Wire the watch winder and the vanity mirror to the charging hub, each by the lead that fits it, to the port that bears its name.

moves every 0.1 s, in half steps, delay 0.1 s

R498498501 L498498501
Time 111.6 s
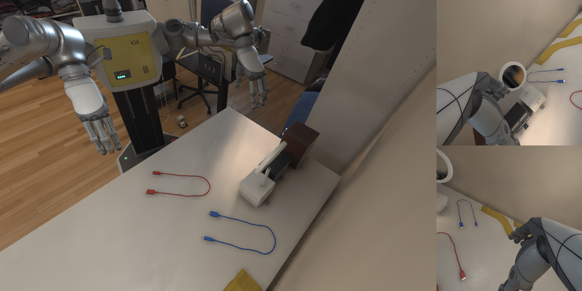C549 R431602352500600500550500413104t509490633i525612635m507613635r489613631e339582357 L529602402500600500451500587103t509510633i525388635m507387635r489387631e550595494

Li499500500m500502500
Li497500500m499521498r499511501
Li494500500m498547484r499545493
Li493500500m500558458r500563468
Lm501541454r501554444
Li497500500m502518467r502524450
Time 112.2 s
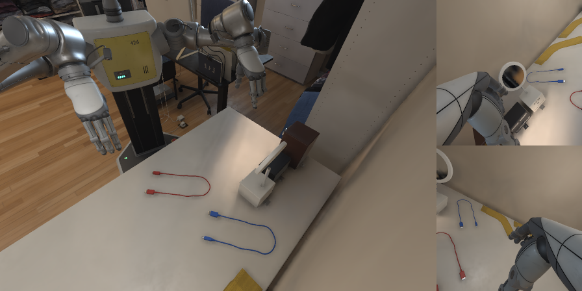C549 R431602352500600500550500413104t509490633i525612635m507613635r489613631e339582357 L529602401500600500451500587078t509510633i518388634m505445606r487444612e550595494

Lr501505473
Lm500501493r500500492
Lt500498501i500503501m500500495r500500497
R494494505 L489508496t501494501i500507501
R490488510 L473522486498502501500t501491501i500510501
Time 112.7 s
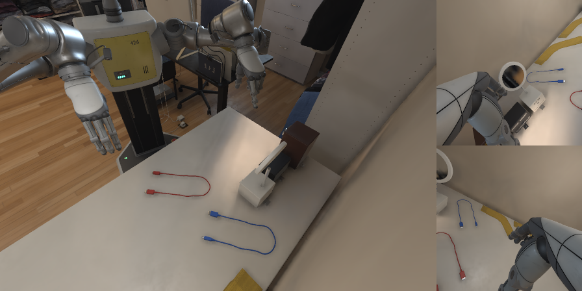C549 R431602352500600500550500413104t509490633i525612635m507613635r489613631e339582357 L529602401500600500451500587072t509509633i516389635m506453581r489457572e550595494

R484476516e490484503 L451540473497506505500t502490500i500510500
R480468519e481466508 L434554458495510507500t501493500i500510500
R475462523e478460511 L422566450495514509500i500510497
R472458526e479460512 L416572445493516514500t501498499i500511493
R472458526e476458515 L413574445493518516500t501494499i500510490
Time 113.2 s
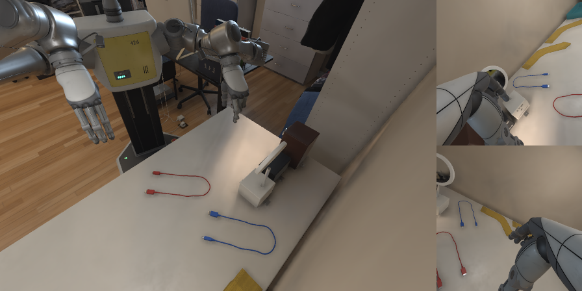C549 R426595357500600500550500413104t509490633i525612635m507613635r489613631e335576358 L514615391494600497458500591051t511498634i516408634m507453580r489457571e548603486

R473456527e479460515 L413574442491520518500t502491496i500509491
R475458526500500500500e486470511 L413572442492522519500t502490493i500509495
R476460525e486472511 L415574443494524521500t503490490i501509498
R479468522e483470514 L416572442494524521500t502490492i500503500
R483474517e483472514 L415574441492524522500t502490495i500504500
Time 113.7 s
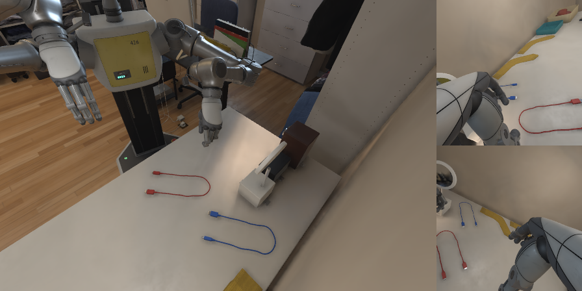C549 R420585363500600500550500413104t509490633i525612635m507613635r489613631e330566362 L491635376477597495476499597029t514484625i517423624m507453580r489457571e541621473

R489482512 L415574441494522521500t501492498i500502500
L416574442495520522500t501494500
L416576442497520521500t499497501i501509497m500500499r500500499
L417578444497520518500t499505500i500501500m500499500r501500500
L422582450497516515500t500503499
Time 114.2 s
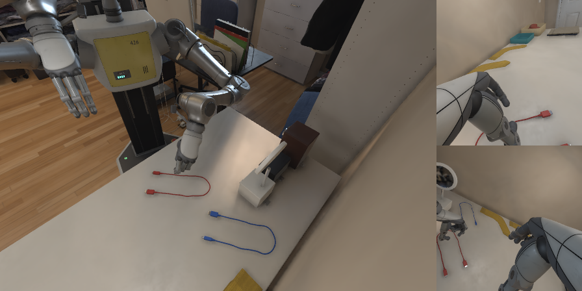C549 R418582365500600500550500413104t509490633i525612635m507613635r489613631e327562364 L467654360458591499496499600016t516474623i518429622m507453580r489457571e528637462

L429582458497512513500t500499499i499496501m500500501r500500501
L443576472498510510500t501496500
L460564486498506507500
L481540495
L493518501498500501500t500499500
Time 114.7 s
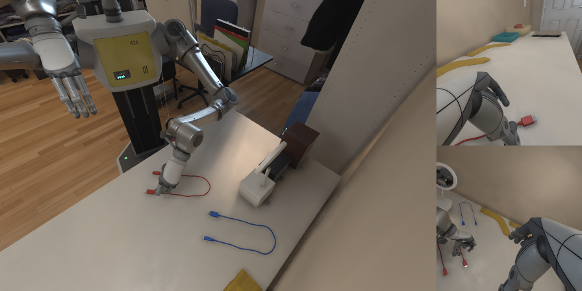C549 R418582365500600500550500413104t509490633i525612635m507613635r489613631e327562364 L452673352450587503506500600018t516474622i517426623m507453581r489457572e515648455

hold
hold
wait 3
R501496507 L501496504
hold
R501496504 L503496503
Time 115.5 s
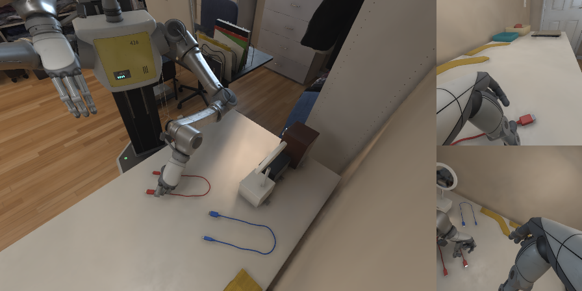C549 R418582365500600500550500413104t509490633i525612635m507613635r489613631e327562364 L451674352450587503506500600017t516473622i517426623m507453581r489457572e514650456

hold
hold
L491502502
L481510502
L473520502500502500500
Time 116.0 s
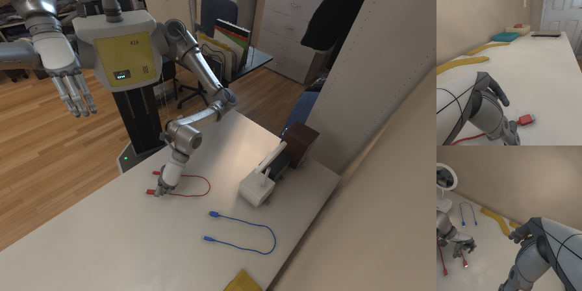C549 R418582365500600500550500413104t509490633i525612635m507613635r489613631e327562364 L451675352450587503506500600017t516473622i517426623m507453581r489457572e514650455

L467528501
L468534503500502500500
L473538502
L481534502
L490524503500500500500
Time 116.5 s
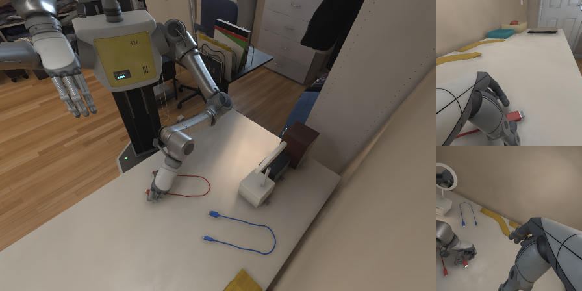C549 R418582365500600500550500413104t509490633i525612635m507613635r489613631e327562364 L443683352450587504508500600017t516473622i517426623m507453581r489457572e509654455

L497512503
hold
hold
L501498502t500497500i500503500
L501496502t501495500i501505500
hold
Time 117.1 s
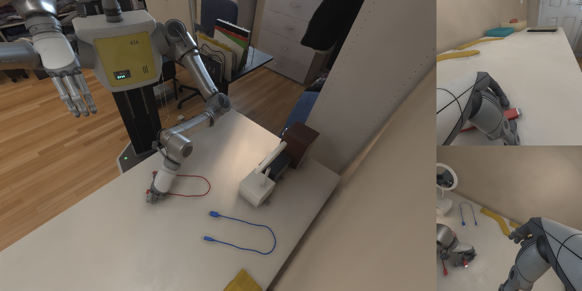C549 R418582365500600500550500413104t509490633i525612635m507613635r489613631e327562364 L442686352450587504508500600015t516472622i517427624m507453580r489457572e507656455

Lt501495500i501505500
Lt501495500i500505500
Li500505500
Lt501495500i500505500
Lt500495499i501506498m500500499r500500499
Lt502482493i504517490m500500497r500500497
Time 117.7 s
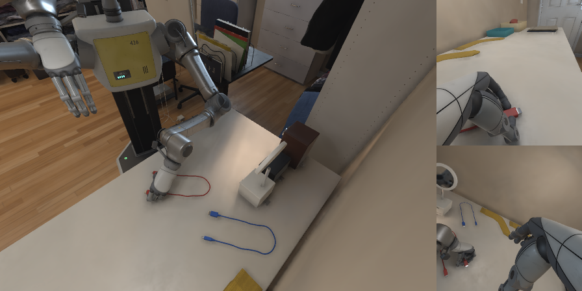C549 R418582365500600500550500413104t509490633i525612635m507613635r489613631e327562364 L442685352450587504508500600005t517465622i518434624m507453580r489457572e507656455

Lt503471486i506527482m500500496
Lt504468484i506529480r500500497
Lt504468484i505530480m500500497r500500497
Lt504468484m500500497r500500497
Lt504468484m500500497r500500497
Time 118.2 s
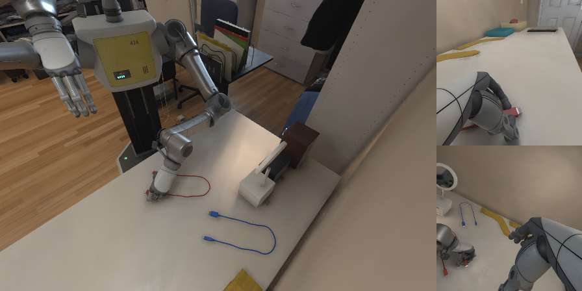C549 R418582365500600500550500413104t509490633i525612635m507613635r489613631e327562364 L442685352450587504508500600002t517463622i519435623m507453576r489457568e507656455

L500496503t504468483m500500497r500499497
L498482504500494500500t504468483m500500497r500499497
L495466504500484500500t504468483m500500497r500499497
L495462507500462500500t504468483m500500497r500499497
L495466507500444500500t504468483m500499498
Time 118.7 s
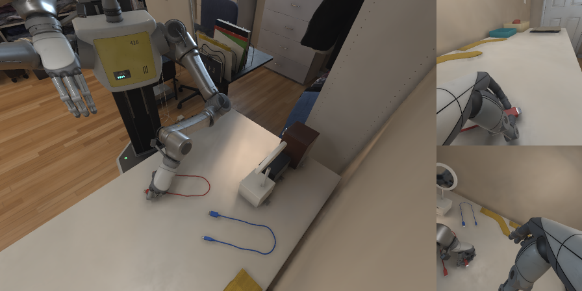C549 R418582365500600500550500413104t509490633i525612635m507613635r489613631e327562364 L442682352450587502503500600002t517463622i519435623m507453571r489455563e507656455

L495472507499430498500t504468483i507531479m500499498r500499499
L495472507499426498500t504469483m500499499r500498499
L495472507500424500500t504469483m500499499e439524483
L497474505500424500500t504469483i507531478e464490462
L498474504499426498500t504469483e465478451
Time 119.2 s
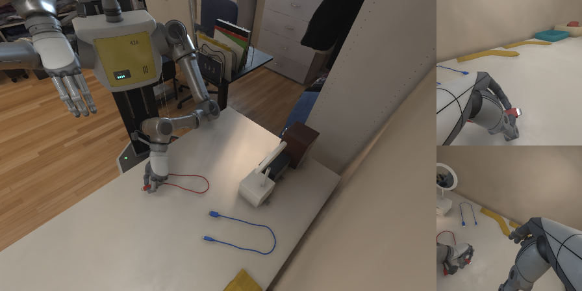C549 R418582365500600500550500413104t509490633i525612635m507613635r489613631e327562364 L441674352457586474446499584003t518462622i519435624m507452568r489453560e494667456

L501472504500432497500t504469483e448484452
L499472506502444499500t504469483e441492460
L500476503502460499500t504469483
L501486502500478497500t504469483
Lt504469483
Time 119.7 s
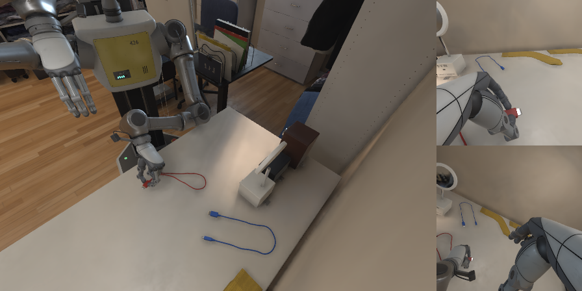C549 R418582365500600500550500413104t509490633i525612635m507613635r489613631e328562364 L442668352477586455410499544003t518462622i519435624m507451568r489453560e482664446

L501498504500498500500t504469483
Lt504469483
Lt504469483
Lt504469483 B500499505
Lt504469483 B501497514
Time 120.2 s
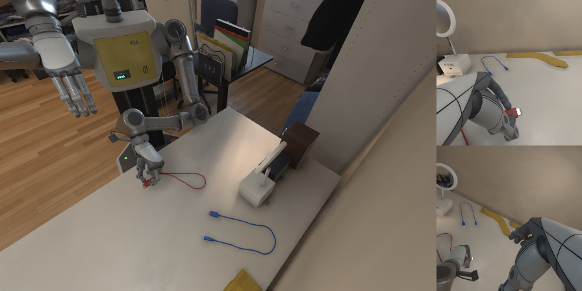C549 R418582365500600500550500413104t509490633i525612635m507613635r489613631e328562364 L442668352479587454409500541003t518462622i519435624m507451568r489453560e481664445

Lt504469483 B502495525
Lt504469483 B503493535
Lt504469483 B504491544
L501498502t504469483 B505489553
Lt504469483 B506488562
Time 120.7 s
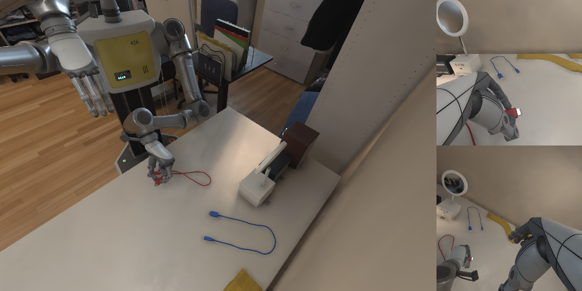C549 R431582366500600500560500420104t509490633i525612635m507613635r489613631e345562353 L457668356485587452405500530003t518462622i519435624m507451568r489453560e485664454

Lt504469483 B506487568
Lt504469483 B507485573
Lt504469483 B507484578
Lt504469483 B508484582
Lt504469483 B508484583
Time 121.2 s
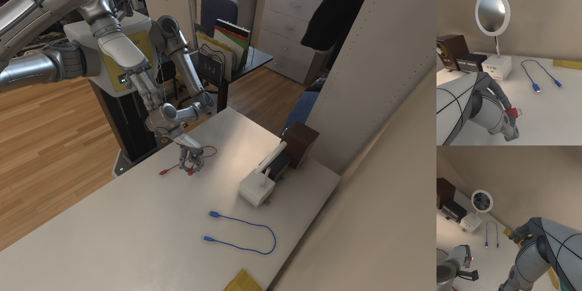C549 R457582372500600500577500436104t509490633i525612635m507613635r489613631e373562340 L485668368496587450400500507003t518462622i519435624m507451568r489453560e489664469

Lt504469483 B508484583
Lt504469483 B507484583
Lt504469483 B507484580
Lt504469483 B507484576
Lt504469483 B507486571
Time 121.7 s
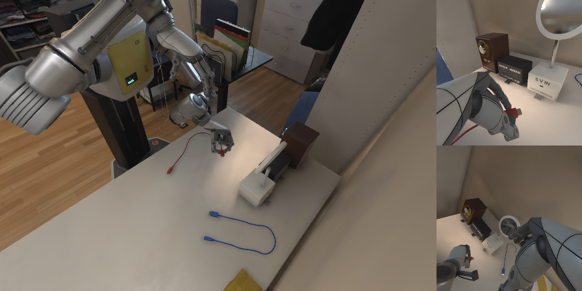C549 R487582389500600500592500461104t509490633i525612635m507613635r489613631e416562334 L515668394511587451403500477003t518462622i519435624m507451568r489453560e489664491

Lt504469483 B506487566
Lt504469483 B505488559
Lt504469483 B504490550
Lt504469483 B504492541
Lt504469483 B503494531
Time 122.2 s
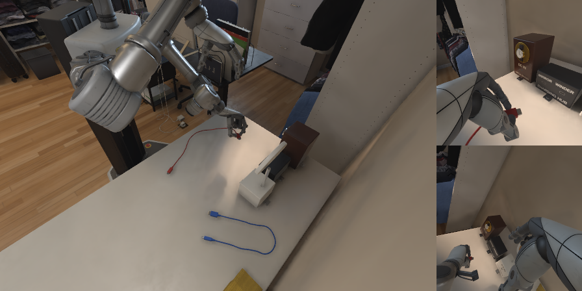C549 R506582407500600500599500483104t509490633i525612635m507613635r489613631e449562337 L532668418522587455410500456003t518462622i519435624m507451568r489453560e484664507

Lt504469483 B502496521
Lt504469483 B501498511
Lt504469483
Lt504469483
Lt504469483
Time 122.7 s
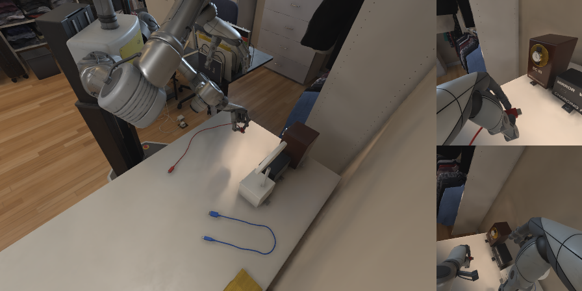C549 R511582414500600500600500490104t509490633i525612635m507613635r489613631e459562340 L536668426525587457414500450003t518462622i519435624m507451568r489453560e482664512

Lt504469483
Lt504469483
Lt504469483
Lt504469483
Lt504469483
Lt504469483
Lt504469483
L502498499t504469483
L510498487500496500500t504469483
L521498472500490500500t504469483
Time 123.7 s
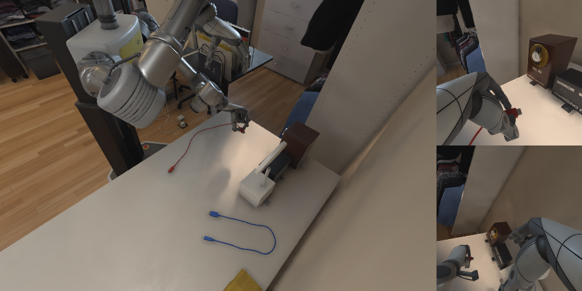C549 R511582414500600500600500490104t509490633i525612635m507613635r489613631e459562340 L536668426525587457414500450003t518462622i519435624m507451568r489453560e482663511

L531494453500482500500t504469483
L540494439499476498500t504469483e520446424
L547502435499472498500t504469483e530426423
L551508445499472498500t504469483e529422432
L542510463500480500500t503469483e522436448
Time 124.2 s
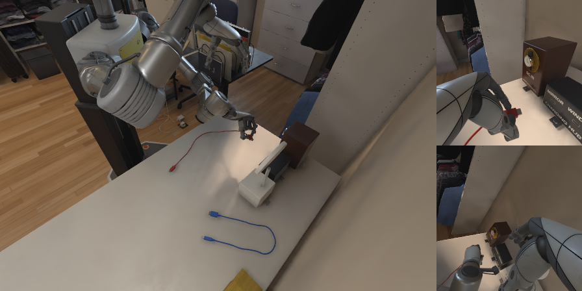C549 R511582413500600500600500490104t509490633i525612635m507613635r489613631e459562340 L546668413532587462423500436003t518462622i519435624m507451568r489453560e486653496

L528508477500488500500t503469483e516454469
L512504493t503469483e510476487
L503498500t503469483
Lt503469483
Lt503469483
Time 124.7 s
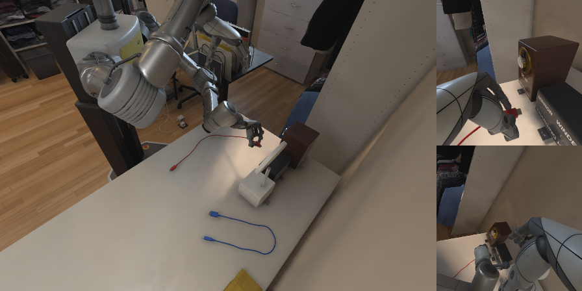C549 R511582414500600500600500490104t509490633i525612635m507613635r489613631e459562340 L553670407536587466430500428003t518462622i519435624m507451568r489453560e489643488

L500500500499500498500t503469483
L505504496499500496500t503469483
L508510491498498494500t503469483e502486490
L514516483499498493500t503469483e506474482
L521518478500498490500t503469483e505468475
